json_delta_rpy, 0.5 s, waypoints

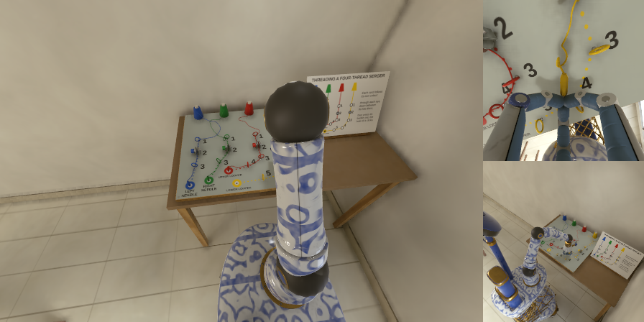R 472 -82 824, 0 0 -100, -81 -58 0, 0, tips 0 -8 133, 7 4 133, -7 4 132. Base. Head -6 51. Camera 16 143 1426, 62 -7 -78, -11 -99 0

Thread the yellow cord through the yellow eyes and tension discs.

{"arm": {"position": {"x": -3.4, "y": -14.7, "z": 8.1}, "rotation": {"roll": 1.1, "pitch": 2.0, "yaw": 20.6}, "thumb": {"thumb_x": 0.0, "thumb_y": 2.1, "thumb_z": -1.2}, "index": {"index_x": -3.7, "index_y": -2.0, "index_z": -2.8}, "middle": {"middle_x": 2.5, "middle_y": -1.5, "middle_z": -2.0}}, "base": {"forward": -0.1, "left": 0.2, "turn_left": 0.0}, "head": {"pan": 0.1, "tilt": 0.0}}
